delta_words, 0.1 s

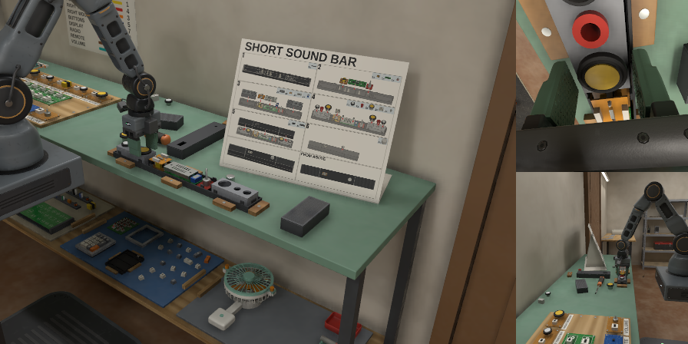R -301 645 1361, 0 100 -1, 59 1 81, 51. Base. Camera 695, 2 46 89, 100 -4 0

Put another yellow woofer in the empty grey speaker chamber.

R up 10 tipaway 0
